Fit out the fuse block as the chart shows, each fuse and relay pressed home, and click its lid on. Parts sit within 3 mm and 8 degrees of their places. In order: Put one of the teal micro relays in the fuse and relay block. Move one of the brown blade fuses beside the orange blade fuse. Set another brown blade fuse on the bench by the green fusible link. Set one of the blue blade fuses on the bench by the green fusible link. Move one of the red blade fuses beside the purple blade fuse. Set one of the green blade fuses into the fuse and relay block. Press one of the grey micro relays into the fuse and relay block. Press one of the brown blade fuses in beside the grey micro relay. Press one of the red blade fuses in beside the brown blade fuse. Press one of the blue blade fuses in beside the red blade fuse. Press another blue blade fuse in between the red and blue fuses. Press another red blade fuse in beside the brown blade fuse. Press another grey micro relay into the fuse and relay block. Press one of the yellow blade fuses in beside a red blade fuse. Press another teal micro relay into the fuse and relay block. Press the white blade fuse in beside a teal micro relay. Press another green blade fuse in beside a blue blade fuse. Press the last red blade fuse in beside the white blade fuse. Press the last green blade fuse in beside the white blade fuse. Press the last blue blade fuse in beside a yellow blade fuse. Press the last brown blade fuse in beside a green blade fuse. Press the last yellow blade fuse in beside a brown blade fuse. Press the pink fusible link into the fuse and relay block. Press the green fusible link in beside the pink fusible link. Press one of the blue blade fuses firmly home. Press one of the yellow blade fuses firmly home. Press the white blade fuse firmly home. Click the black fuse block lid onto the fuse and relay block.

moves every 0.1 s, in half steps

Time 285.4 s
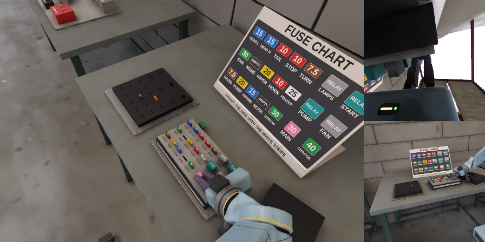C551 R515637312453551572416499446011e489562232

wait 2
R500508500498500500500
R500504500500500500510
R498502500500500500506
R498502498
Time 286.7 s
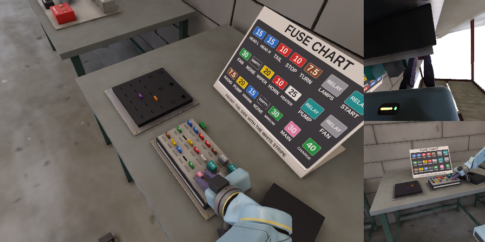C551 R515636312453550572416499446017e489562231

R498468500
R500464502498500500500
R501468508494500497500
R502478520487502494500
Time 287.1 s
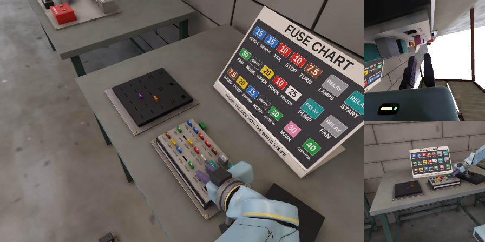C551 R515629312453552571416499446017e486561228

R503488538476502487500
R507492556467504480500
R509494571461506475500
R510496577457506475500e497520573
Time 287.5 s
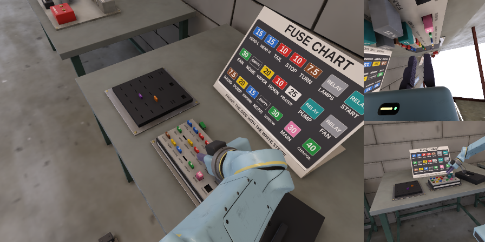C551 R516626324464573558414498449017e486562235

R510502583454506473500e496530595
R511508585454506473500e497542607
R510510579459506475500
R509514573461506479500
